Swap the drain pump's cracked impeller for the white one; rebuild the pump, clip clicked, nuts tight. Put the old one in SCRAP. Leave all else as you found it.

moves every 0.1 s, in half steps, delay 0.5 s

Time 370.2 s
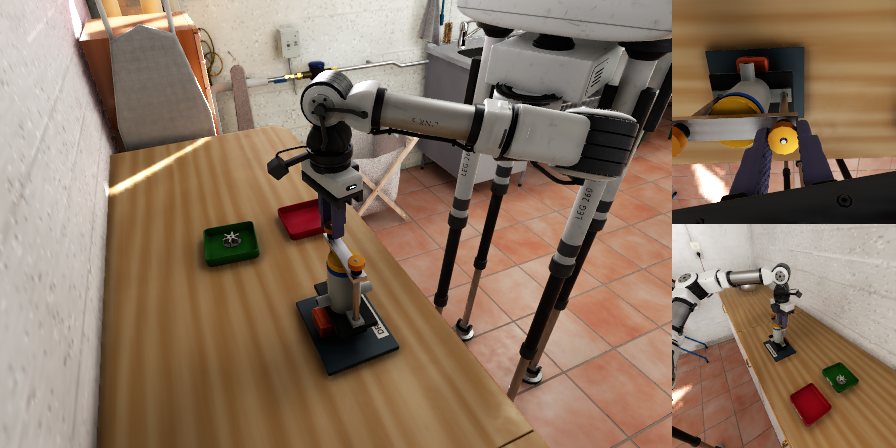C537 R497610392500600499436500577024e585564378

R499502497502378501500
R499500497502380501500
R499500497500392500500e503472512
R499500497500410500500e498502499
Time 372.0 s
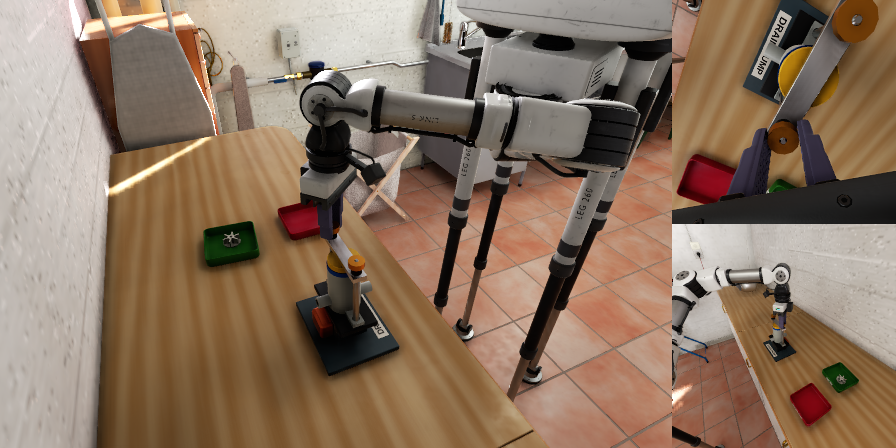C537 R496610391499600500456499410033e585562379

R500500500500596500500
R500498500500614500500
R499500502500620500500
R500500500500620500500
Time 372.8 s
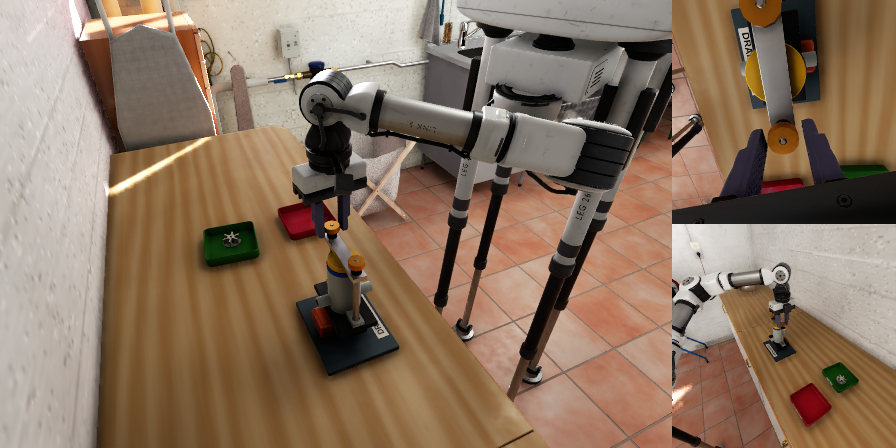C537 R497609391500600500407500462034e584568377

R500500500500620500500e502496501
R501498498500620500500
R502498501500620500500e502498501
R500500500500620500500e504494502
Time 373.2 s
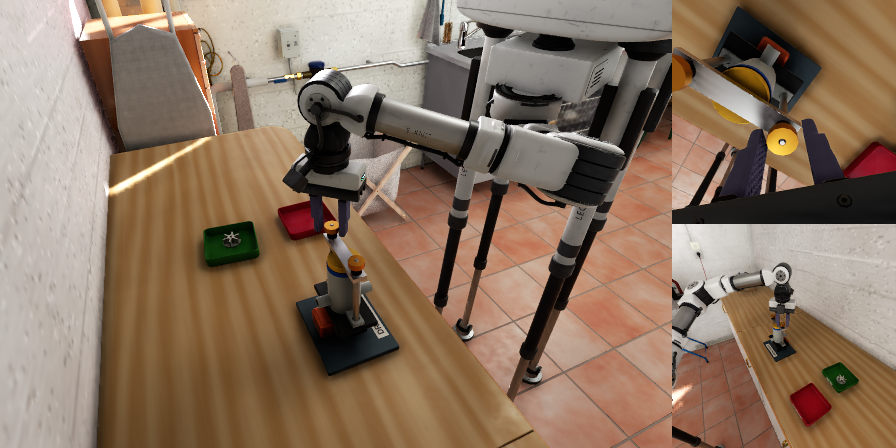C537 R496609391500600499410501543034e582572375

R500500500500620500500
R500498500500620500500e502496501
R500500500500620500500e500498500
R501500498500620500500
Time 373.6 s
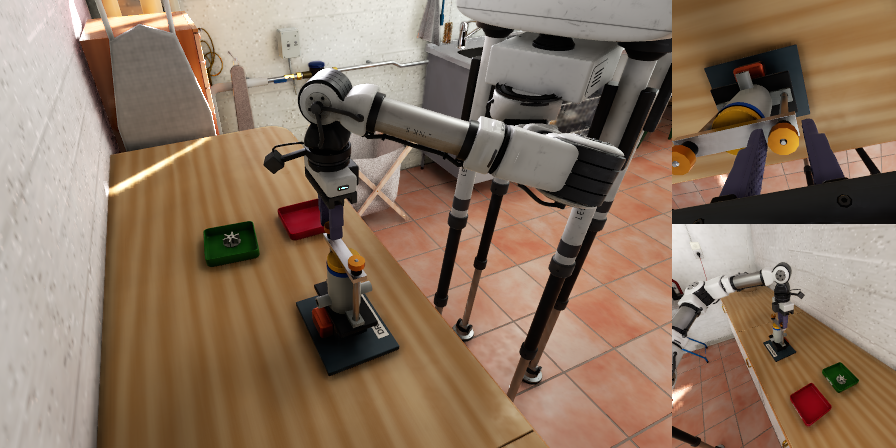C537 R497609391500600499471501596034e582573375

R500500500500620500500e500500500
R500500500500620500500e499496502
R502498501498620499500
R500500500500620500500e500500500
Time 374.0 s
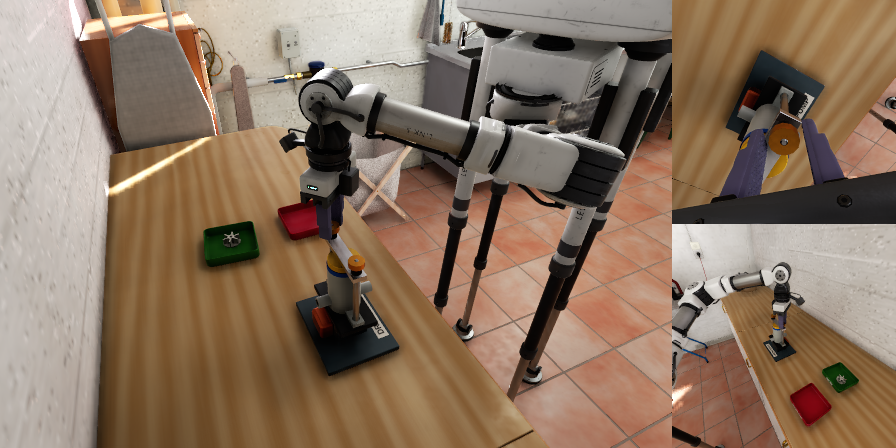C537 R497609391500600499552501586034e582573375

R500500500501620498500
R500498500501618498500e499496502
R499500502500620500500e504494502
R500500500500620500500
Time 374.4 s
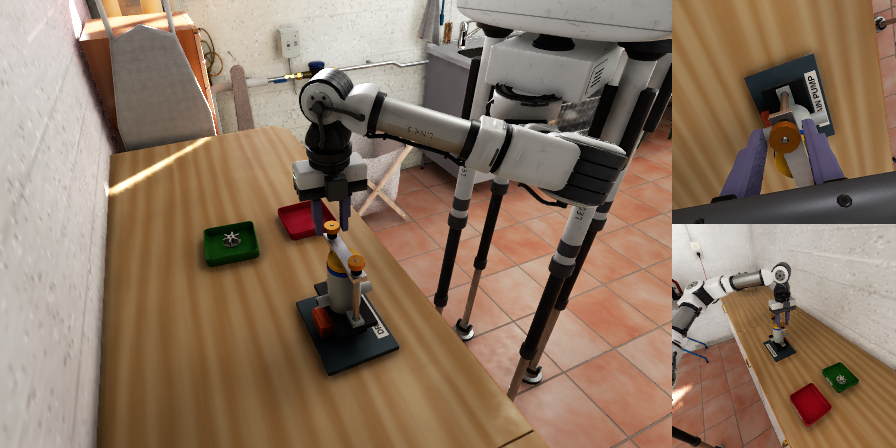C537 R497609391500600499598501519034e583572375

R502500501500620500500
R500500500500608500500
R500500500500586500500e497512497
R500500500500556500500e502494501
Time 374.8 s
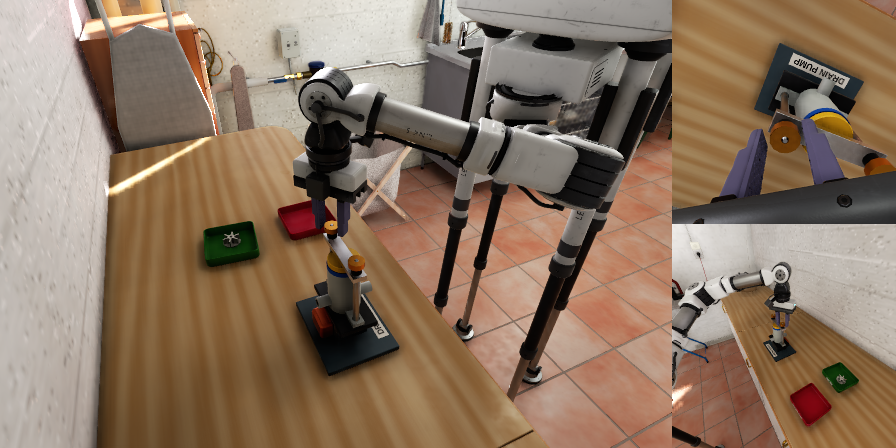C537 R497609392500600500580500441034e582573375

R500500500500526500500
R500500500500508500500
hold
R500500500500500500466
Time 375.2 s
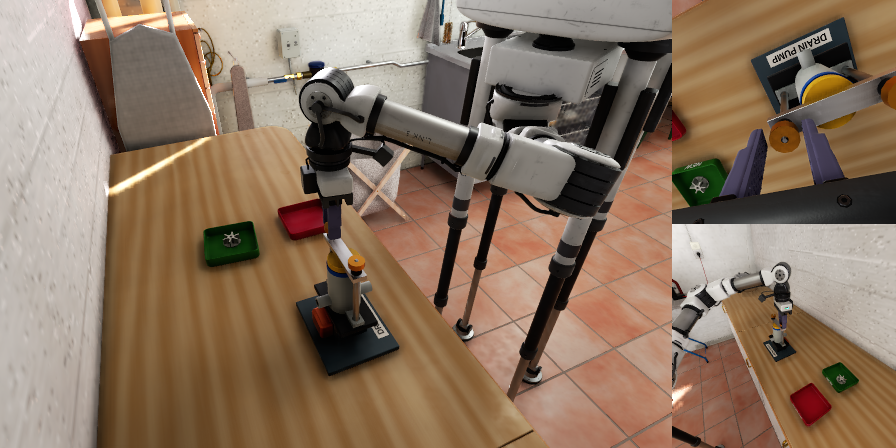C537 R497609392500600500515500401034e582576374

hold
hold
hold
hold
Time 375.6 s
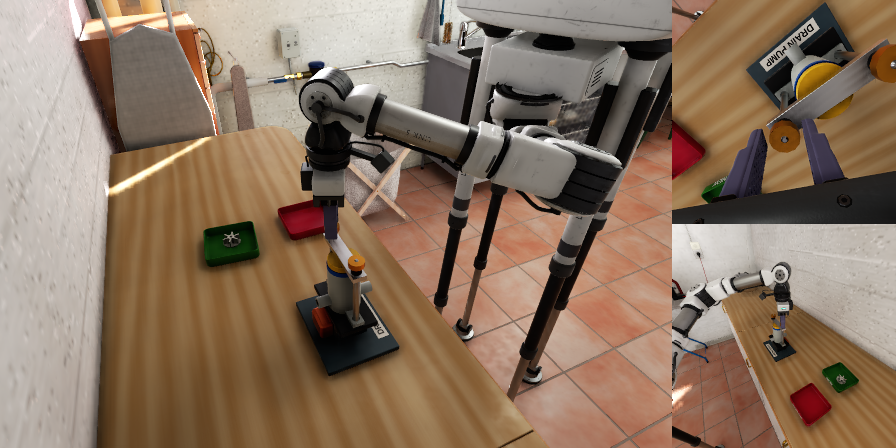C537 R497609392500600500497500400034e582575374

hold
R499500502500486500500
R499500502500464500500
R499500502500434500500
R500500500500406500500
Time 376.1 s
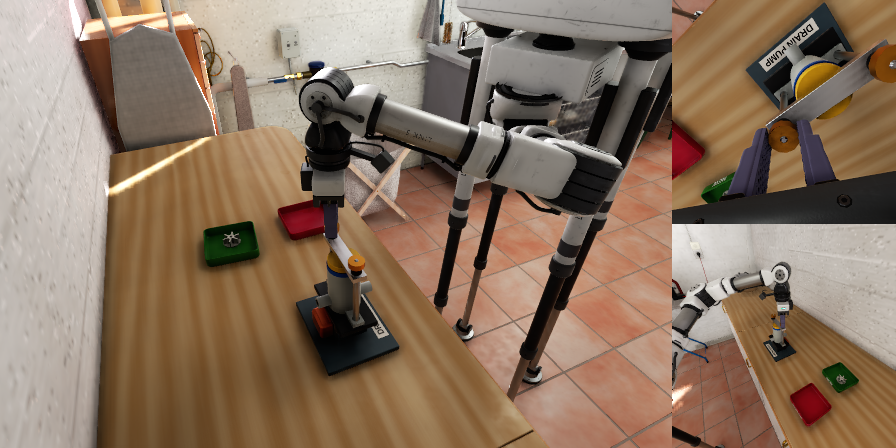C537 R497609391500600500497500400026e582575374

R500500500500388500500
R500500500500380500500
R500500500500380500500
R500500500500380500500e509460515
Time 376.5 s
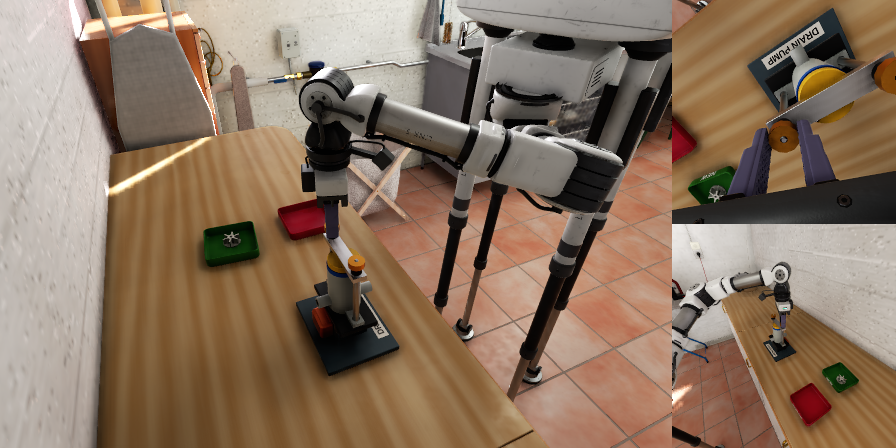C537 R497609391500600500513500401026e582575375

R500500500500380500500e506470511
R500500500500380500500e502488505
R500500500500380500500e501492503
R500500500500380500500e498502499
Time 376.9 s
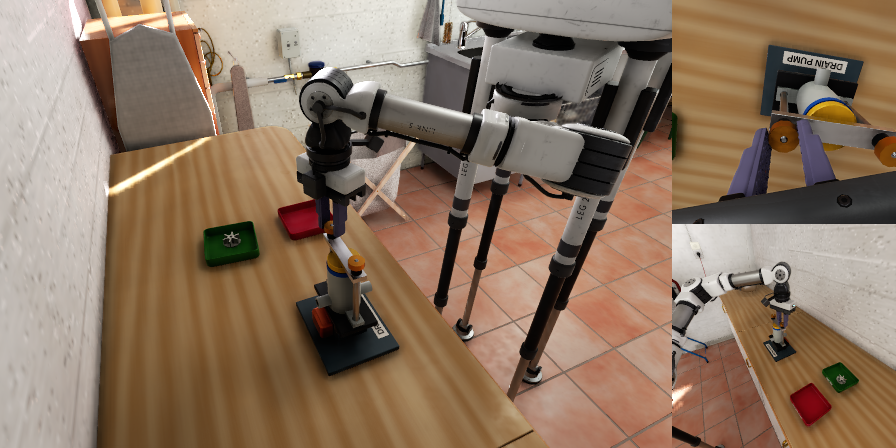C537 R497609391500600499578500438026e584569376

R500500500500380500500
R500500500500380500500e498504499
R500500500500380500500e500500500
R500500500500380500500e498502499
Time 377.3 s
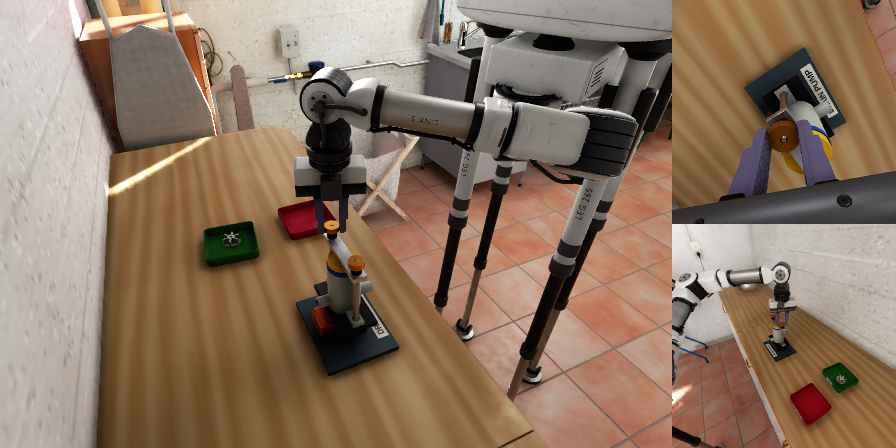C537 R497609391500600499599500516026e585564378

R500500500500380500500e499498502
R500500500500378500500e498502499
R500500500500380500500e498504499
R500500500500380500500e499494502
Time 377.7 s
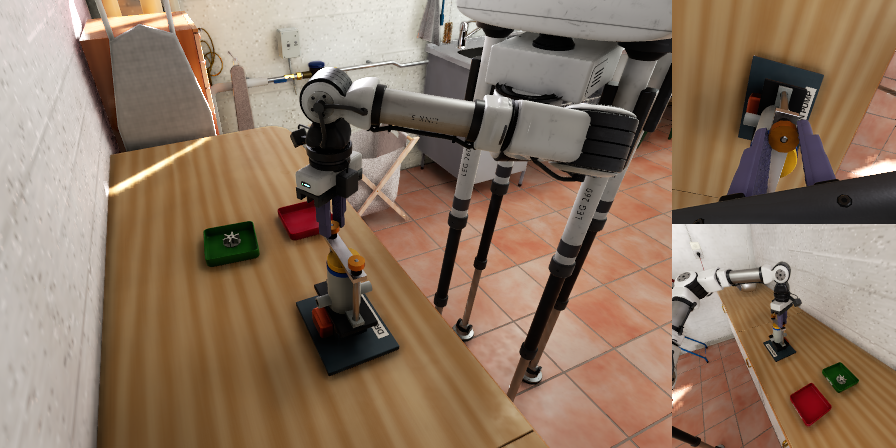C537 R497609391500600499554501584026e585563378

R500500500500380500500e498502499
R500500500500380500500e500498500
R500500500500380500500e497508497
R500500500500380500500
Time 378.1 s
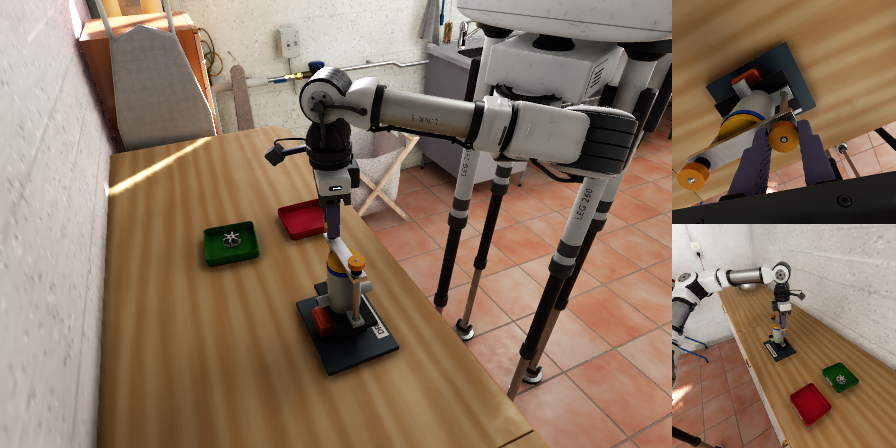C537 R497609392500600499474501597026e585564378

R500500500500380500500e498504499
R500500500500380500500e500500500
R500500500500380500500e500502500
R500500500500378500500e502498501
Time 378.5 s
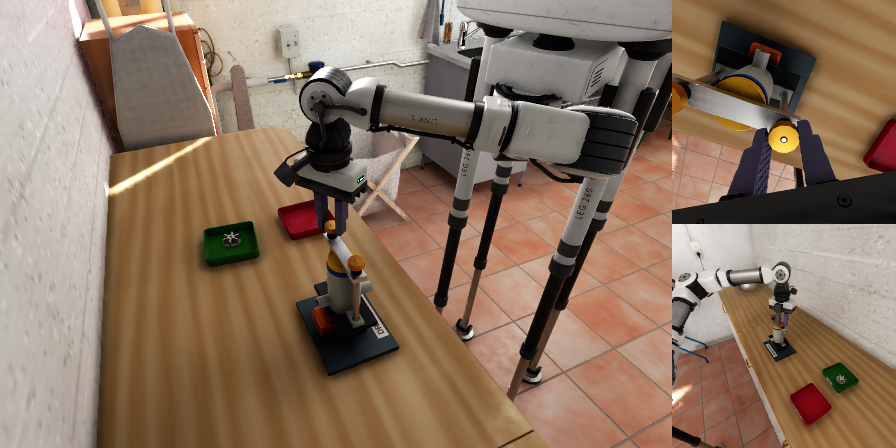C537 R497609392500600499411500546026e585564378

R500500500500390500500
R500500500500414500500
R500500500500444500500
R500500500500474500500
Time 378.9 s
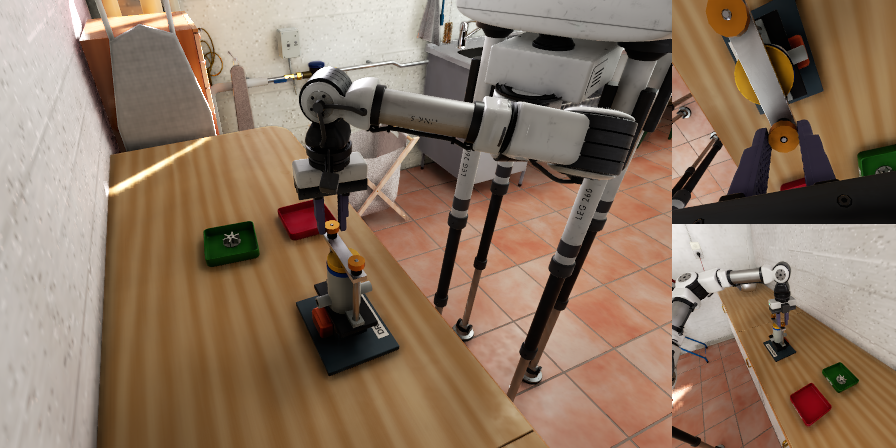C537 R497609392500600500406500465026e585564378

hold
R500500500500500500500
hold
R500500500500500500510
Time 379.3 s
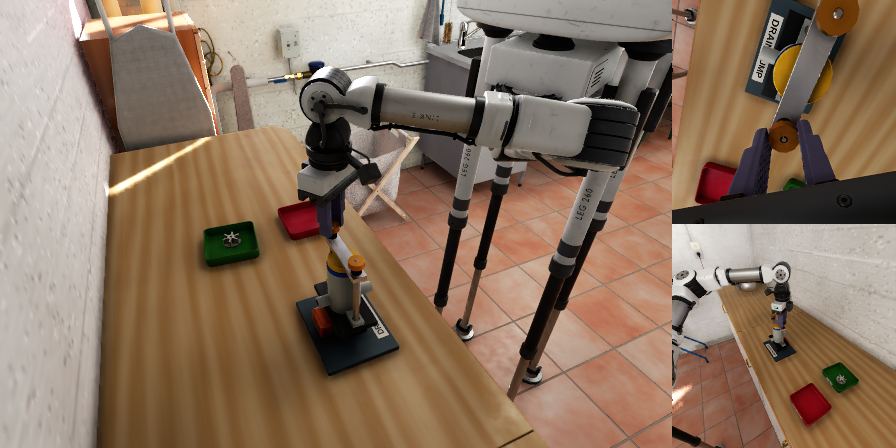C537 R497609392500600500450500414026e585561379

R500500500500500500508
hold
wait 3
R500500500500504500500
R500500500500524500500
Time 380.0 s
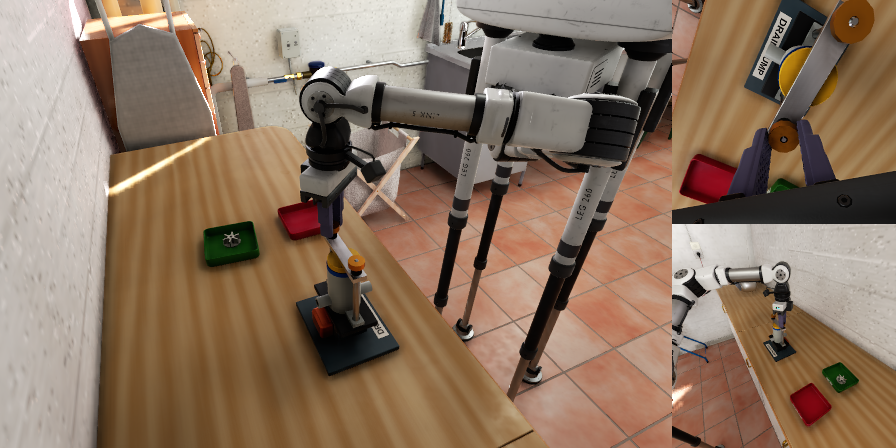C537 R497609392500600500456500410026e585560380

R500500500500550500500e496522489
R500500500500582500500
R500500500500604500500
R500500500500616500500
R500500500500620500500
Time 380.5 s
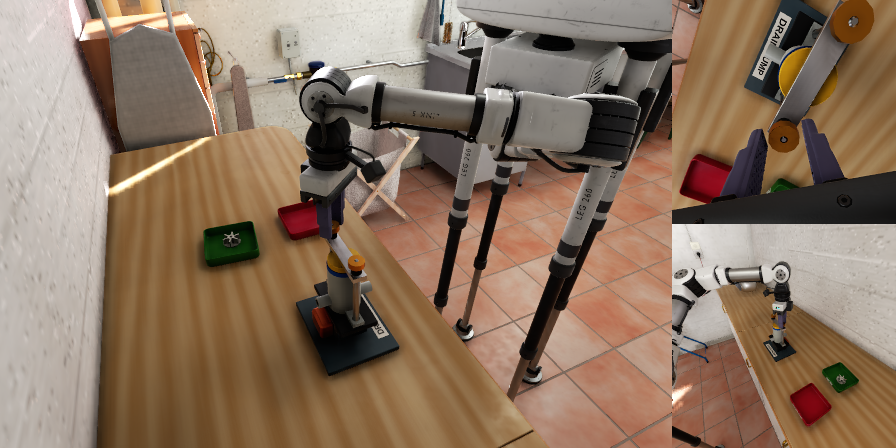C537 R497609392500600500455500411034e585560380

R500500500500620500500
R499500502500620500500
R500502500500620500500e494512498
R500500500500620500500
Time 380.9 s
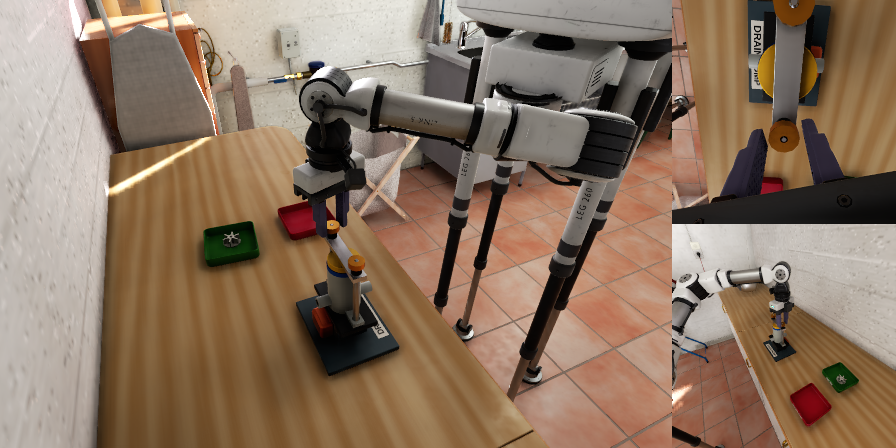C537 R497608392500600500417500444034e584565377

R500500500500620500500e498506499
R500500500500620500500e502496501
R500500500500620500500
R500500500500620500500e502496501
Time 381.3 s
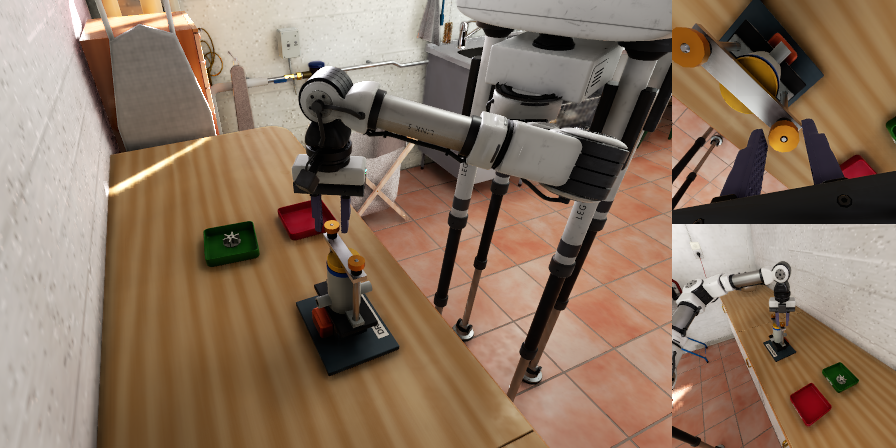C537 R497608392500600500403500523034e583572375

R500500500500620500500e502496501
R501500498500620500500
R500500500500620500500e502498501
R500502500500620500500
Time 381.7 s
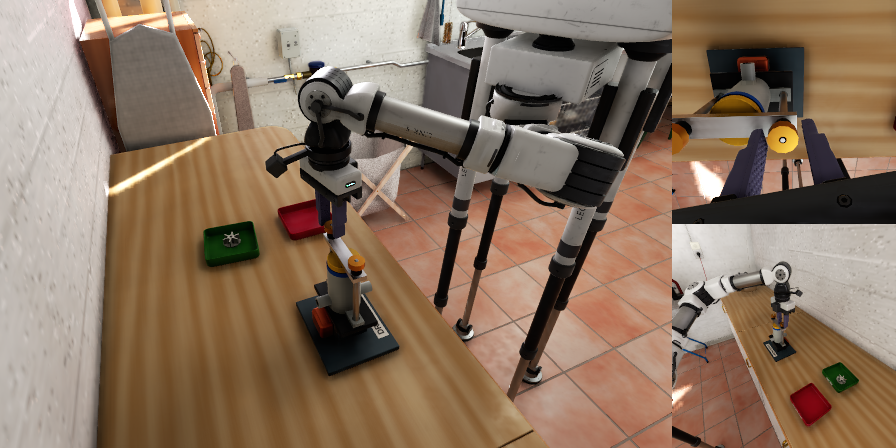C537 R497609392500600499452501588034e582572375

R500500500500620500500e500500500
R499500502500620500500e502496501
R500500500500620500500
R500500500500620500500e500498500
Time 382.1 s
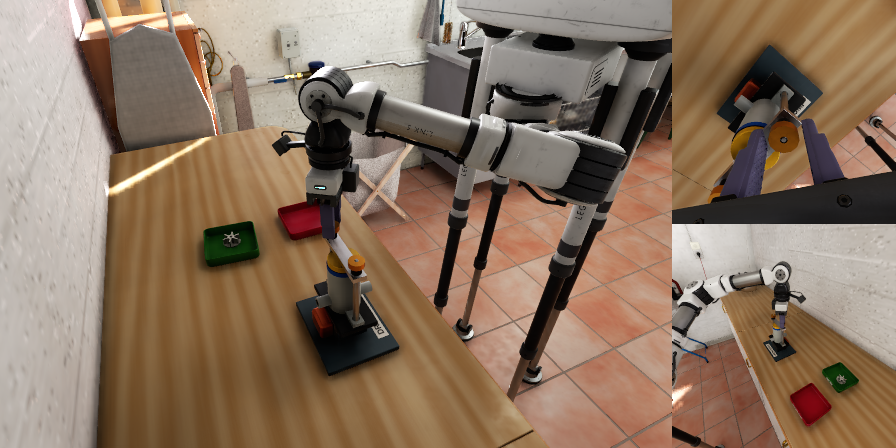C537 R497608392500600499533501595034e582573375

R500500500500620500500e502496501
R501498498500620500500
R500500500500620500500e499496502
R498500499500620500500
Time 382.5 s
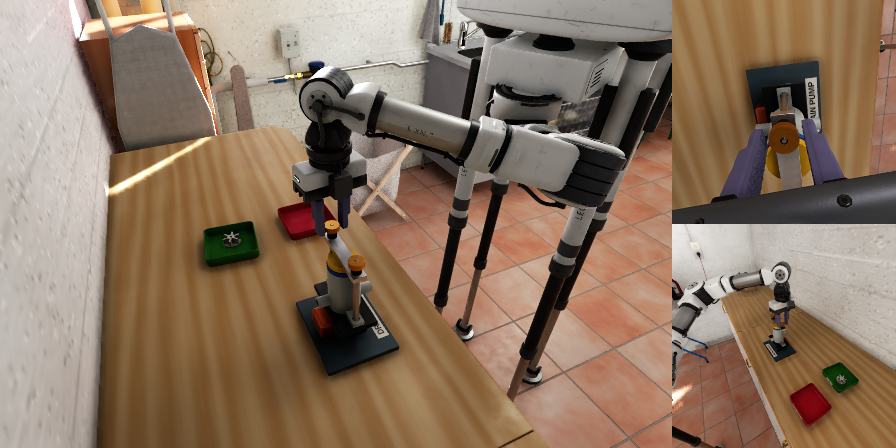C537 R497609392500600499592501539034e583572375

R500500500498620499500e496508498
R499500502500616500500
R500500500500598500500
R500500500500572500500
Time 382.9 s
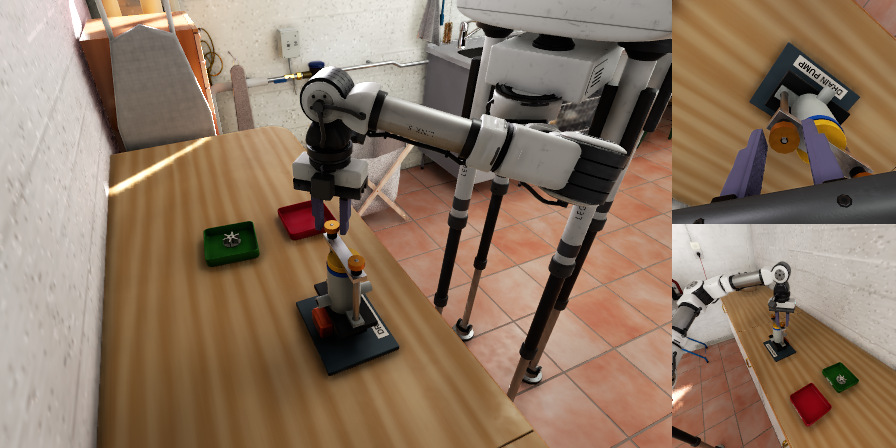C537 R497608392499600499591500458034e583573375

R500500500498540499500
R500500500500516500500
hold
R500500500500500500466
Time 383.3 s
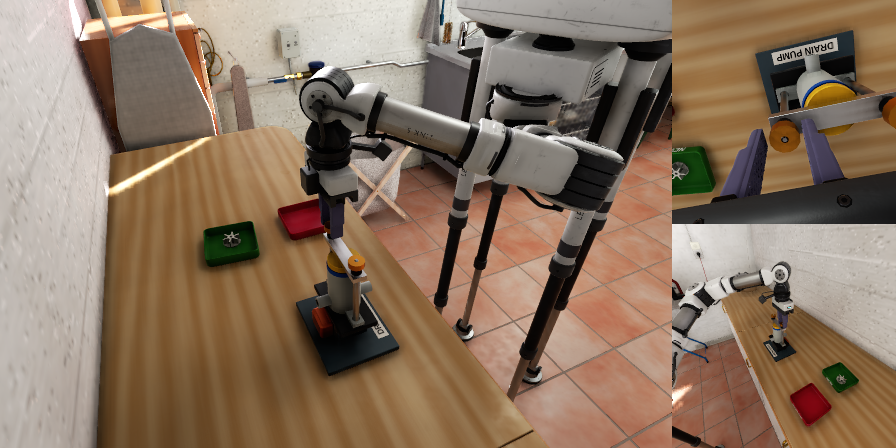C537 R497608392500600499531500405034e582575375

hold
hold
hold
hold
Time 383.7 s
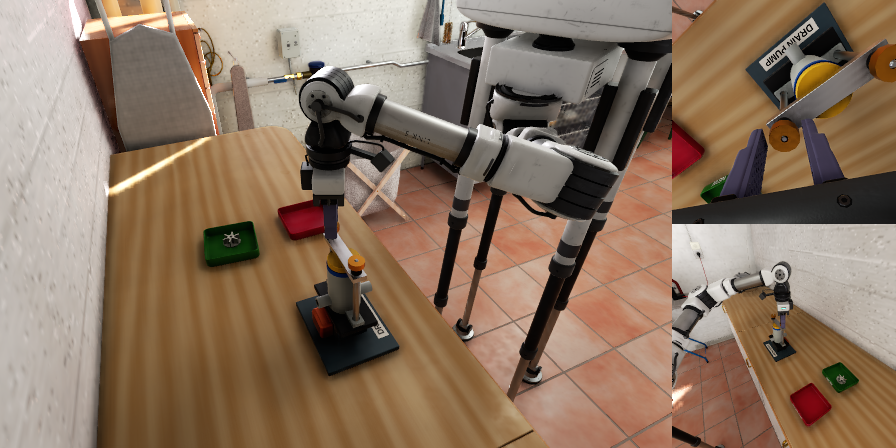C537 R497608392500600499497499400034e581577374

hold
R499500502500496500500
R499500502500476500500
R499500502500450500500
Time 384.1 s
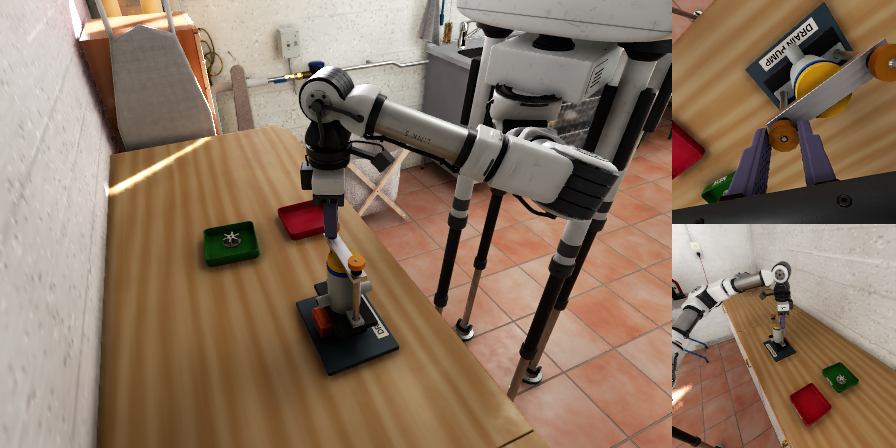C537 R497608391500600499497499400025e581577374

R500500500500418500500
R500500500500394500500
R500500500500382500500
R499500502500380500500
R499500502500380500500
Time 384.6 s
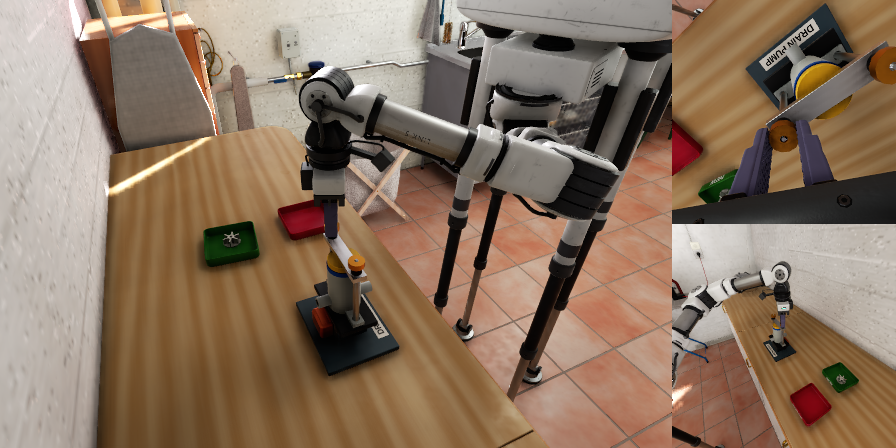C537 R497608391500600499503499400024e581577374

R499500502500380500500e512462512
R500500500500380500500
R500500500500380500500e508478508
R499500502500380500500e503492503
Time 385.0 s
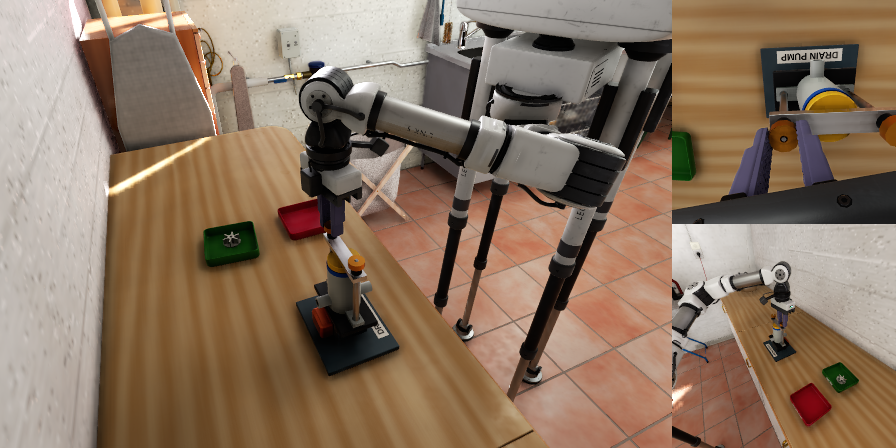C537 R497608391500600499564499423024e583572375

R499500502500380500500e501494503
R499500502500380500500e498502499
R499500502500380500500
R499500502500380500500e501504498
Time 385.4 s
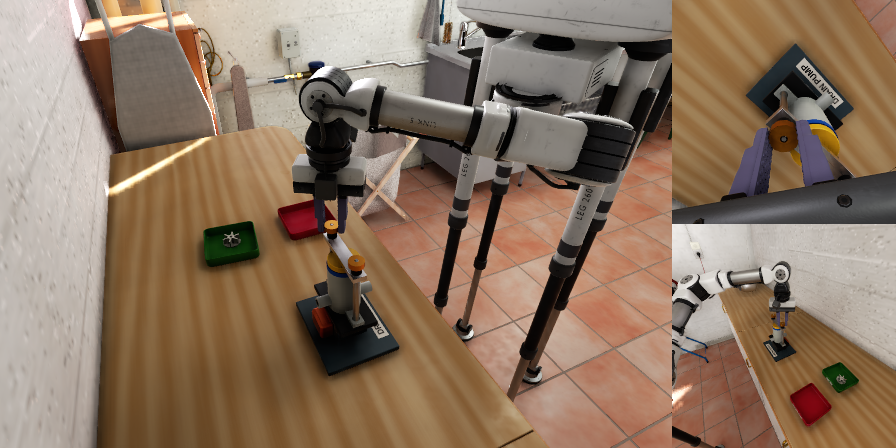C537 R497608391500600499600500496024e584565378

R500500500500380500500
R500500500500380500500e498504499
R500500500500380500500e500500500
R499500502500380500500e497510497
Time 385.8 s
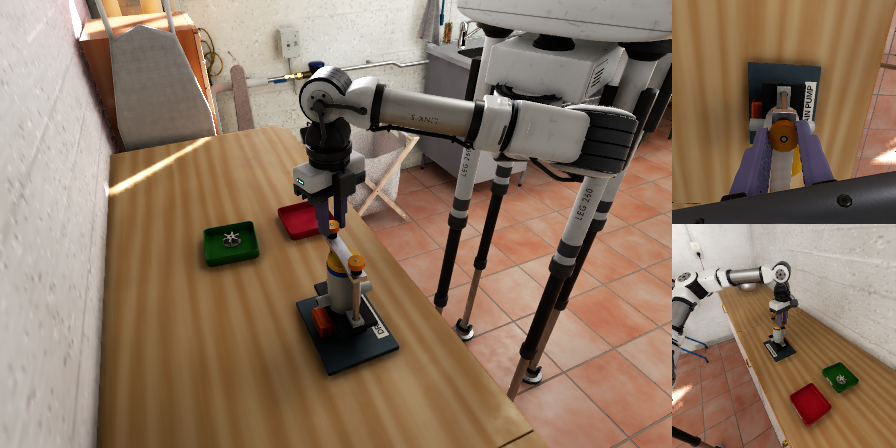C537 R497608391500600499570500571024e585564378

R500500500500380500500e498502499
R498500499500380500500e499496502
R500500500500380500500e500500500
R500500500500380500500e500500500
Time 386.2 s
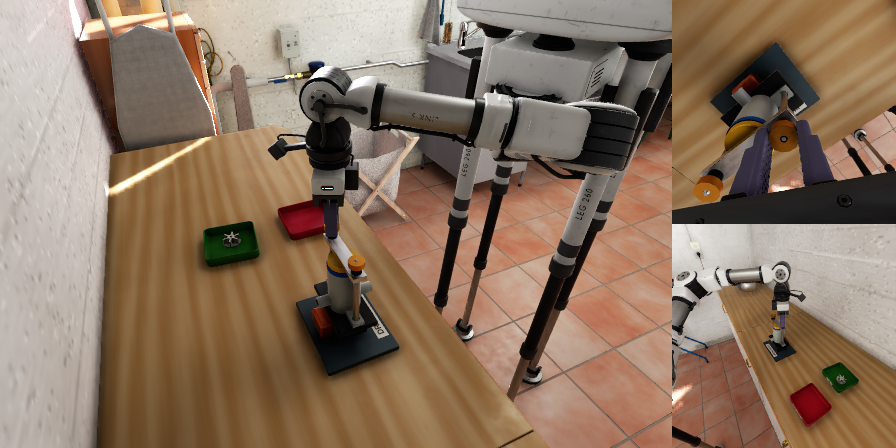C537 R497608392500600500495500600024e585563379

R500500500500380500500e497508497
R500500500500380500500
R500500500500380500500e498502499
R500500500500378500500e500498500
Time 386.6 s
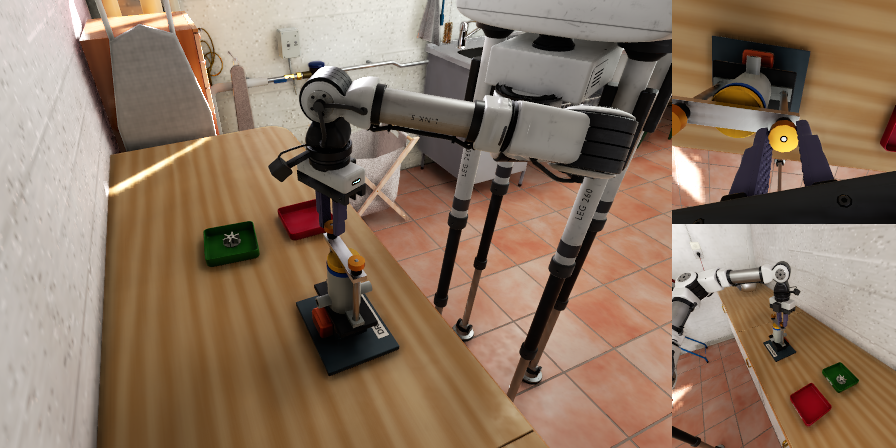C537 R497608392500600500423500563024e585563378

R500500500500382500500
R500500500500402500500
R501500498500428500500
R501500498500460500500
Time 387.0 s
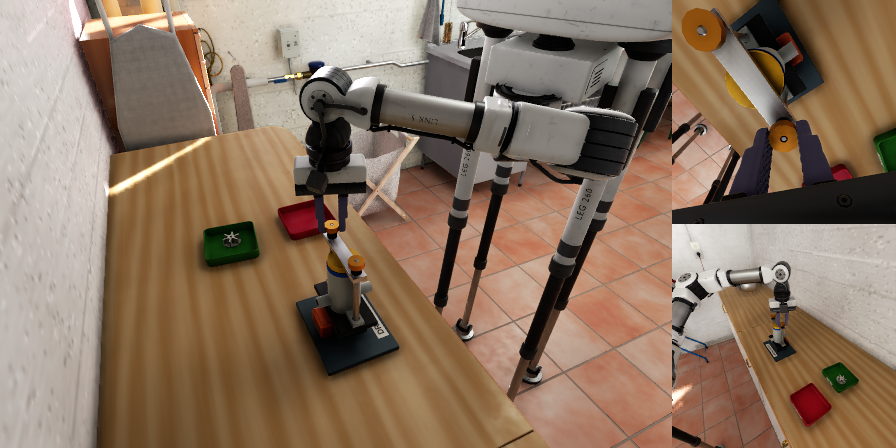C537 R497608392500600500401500486024e585563378

R500500500500484500500
hold
hold
R500500500500500500510
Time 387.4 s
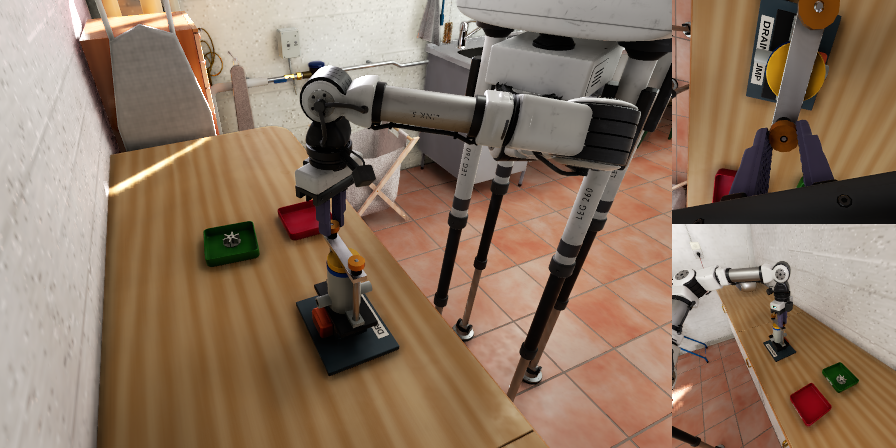C537 R497608392500600500440499420024e585561379

hold
hold
hold
R500500500500504500500
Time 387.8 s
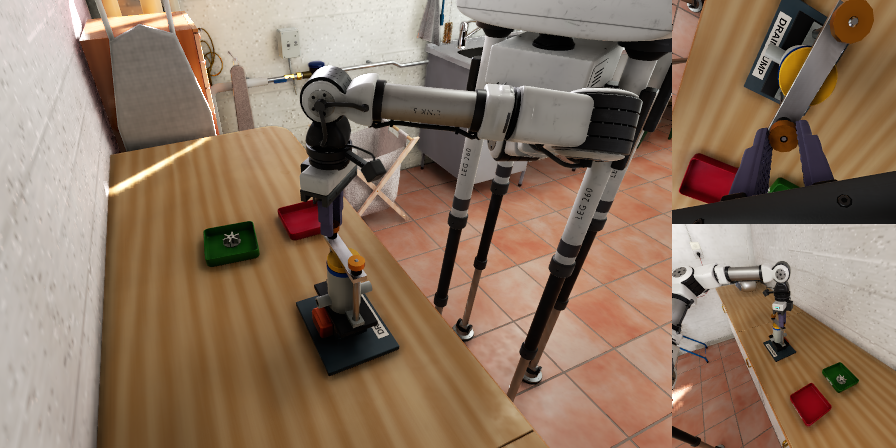C537 R497608392500600500456499410024e586559380

R500500500500524500500
R500500500500550500500
R500500500500582500500
R500500500500606500500e489540484
R500502500500616500500
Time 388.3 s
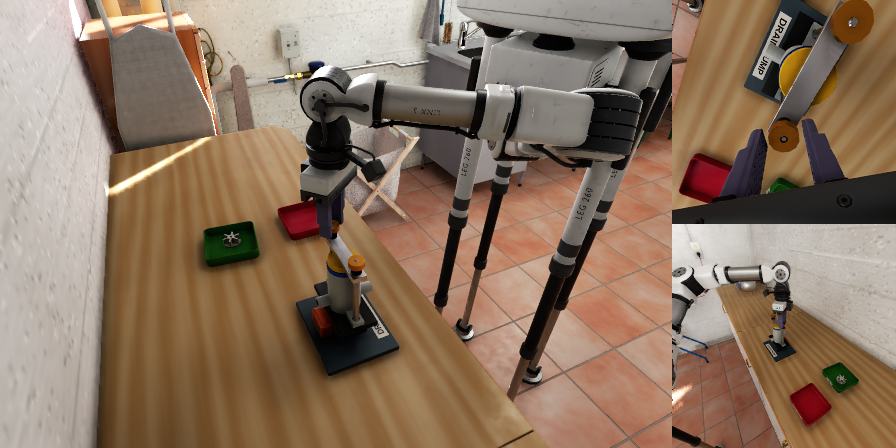C537 R497608392500600500456499410034e586559380

R500502500500620500500
R500500500500620500500
R499500502500620500500
R499500502500620500500
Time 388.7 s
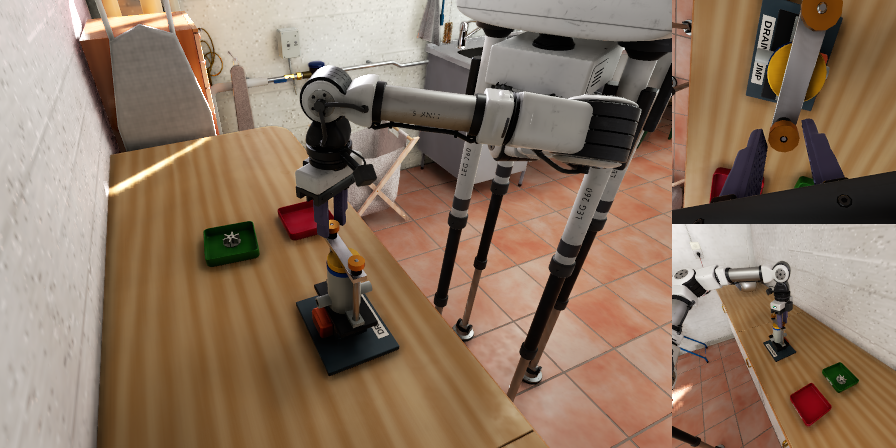C537 R497608392500600500430500429034e585561379

R500500500498620499500e496508498
R500500500500620500500
R502500501500620500500e501504498
R500500500500620500500e502494501
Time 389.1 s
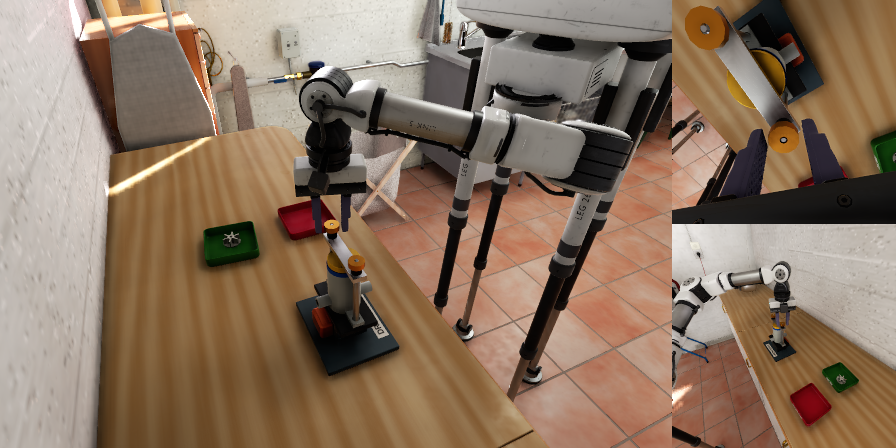C537 R497608391500600500400500503034e584569376

R501500498500620500500
R500500500500620500500e502498501
R500502500500620500500e502498501
R500500500500620500500
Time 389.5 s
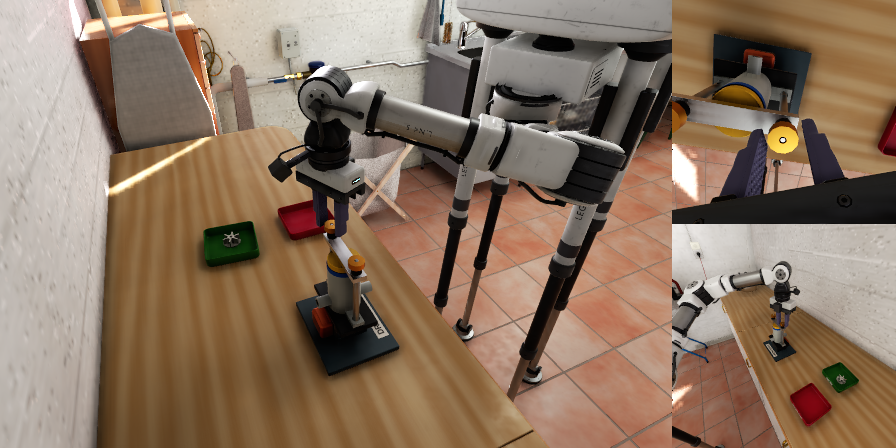C537 R497608392500600499435501576034e582572375

R500500500500620500500e502496501
R500500500500620500500
R501498498500620500500e500500500
R500500500500620500500e502496501
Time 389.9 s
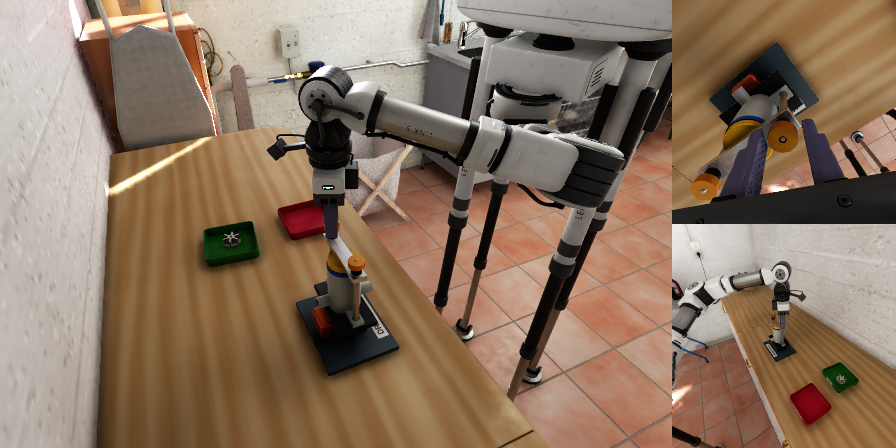C537 R497608392500600500512500599034e582573375

R498500499500620500500
R500500500500620500500e500498500
R500500500500620500500e500500500
R500500500500620500500
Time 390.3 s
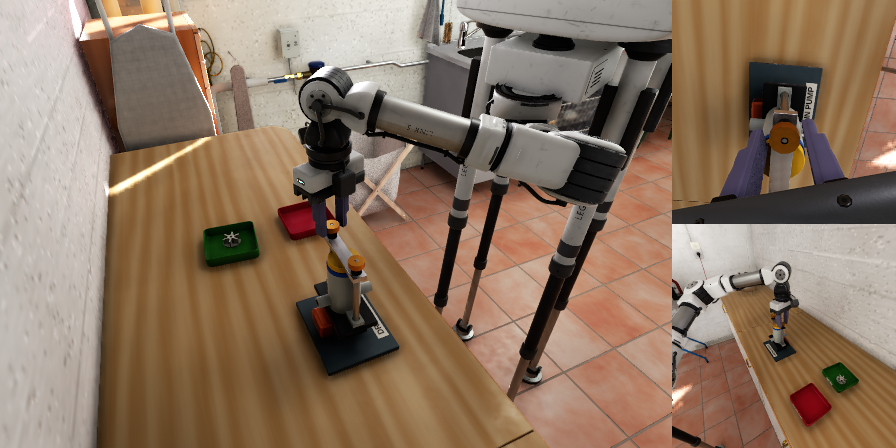C537 R497608391500600499582501558034e583572375

R500500500500620500500e499496502
R500502500500620500500e499494502
R500500500498616499500
R501500503500598500500
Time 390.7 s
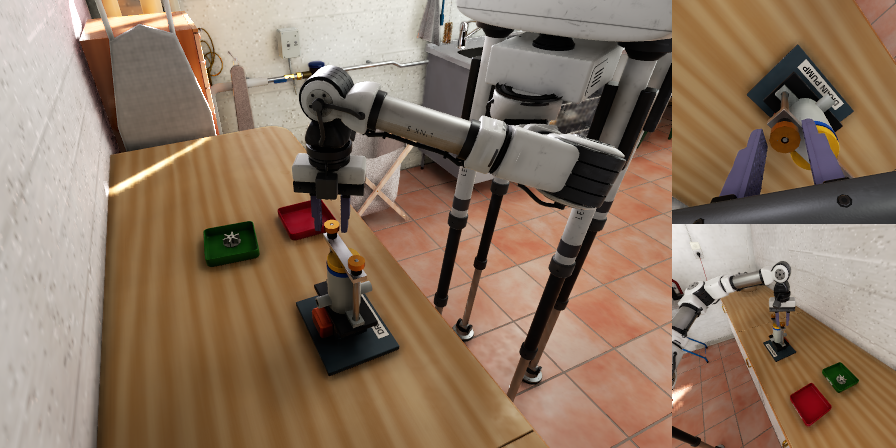C537 R497608392499600500598500478034e582573375

R500500500500572500500
R500500500500540500500
hold
hold
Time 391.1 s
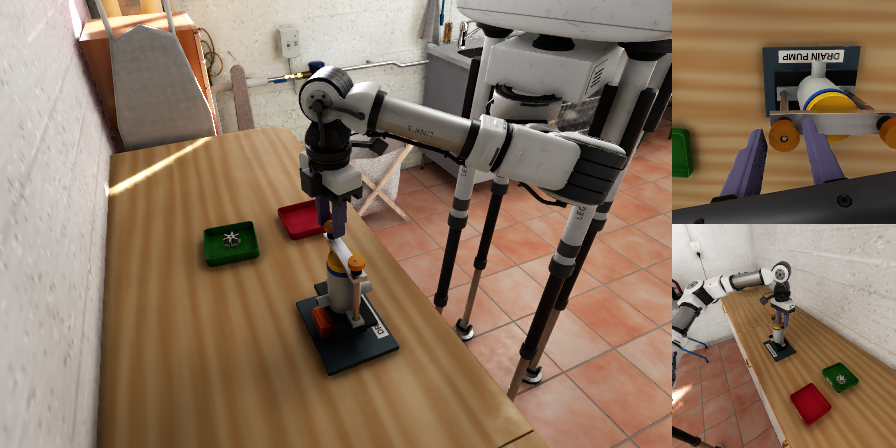C537 R497608391500600500549500413034e583572375

R500500500500500500466
hold
hold
hold
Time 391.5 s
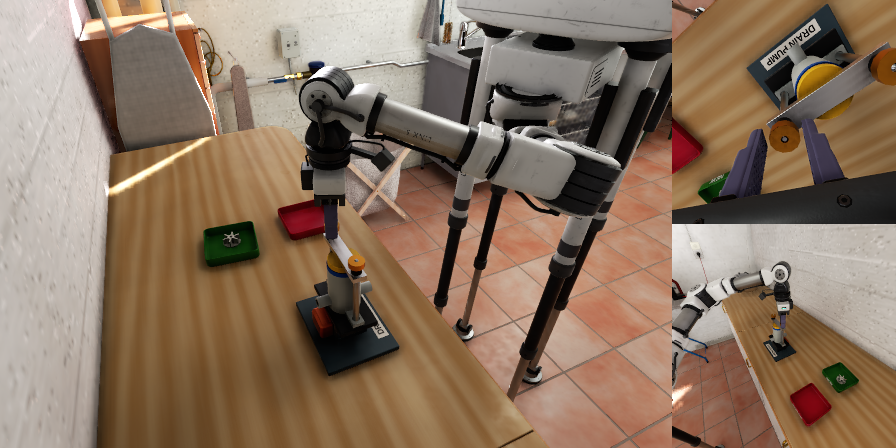C537 R497608392500600500498500400034e582576374

hold
hold
R499500502500496500500
R499500502500476500500
R499500502500452500500
